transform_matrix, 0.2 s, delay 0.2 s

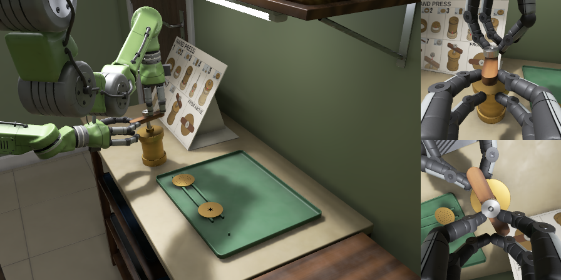R 508 24 173, 1 0 -100, 63 78 0, 12, tips 16 -12 145, 18 16 145, -18 6 143, -18 -7 143. L 436 51 130, 96 -19 -19, -19 -98 0, 16, tips 19 14 147, 18 -18 147, -18 -14 147, -18 14 147. Base. Camera -255 -856 683, 66 58 -47, 65 -76 -3
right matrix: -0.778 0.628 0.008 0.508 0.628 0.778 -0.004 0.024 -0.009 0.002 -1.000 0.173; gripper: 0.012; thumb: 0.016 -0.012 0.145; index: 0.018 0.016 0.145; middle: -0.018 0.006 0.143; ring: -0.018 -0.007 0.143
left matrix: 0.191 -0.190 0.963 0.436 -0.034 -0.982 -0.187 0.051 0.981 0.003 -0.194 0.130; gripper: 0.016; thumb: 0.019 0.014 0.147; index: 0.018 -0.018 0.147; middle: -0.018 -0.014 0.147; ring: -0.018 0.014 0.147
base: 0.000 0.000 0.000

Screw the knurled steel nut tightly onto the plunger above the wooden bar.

right matrix: -0.780 0.625 0.003 0.505 0.625 0.780 -0.002 0.026 -0.004 0.000 -1.000 0.171; gripper: 0.023; thumb: 0.017 -0.020 0.145; index: 0.018 0.023 0.145; middle: -0.018 0.017 0.144; ring: -0.018 -0.016 0.144
left matrix: 0.192 -0.193 0.962 0.438 -0.036 -0.981 -0.190 0.050 0.981 0.002 -0.195 0.131; gripper: 0.001; thumb: 0.019 -0.003 0.139; index: 0.018 0.020 0.127
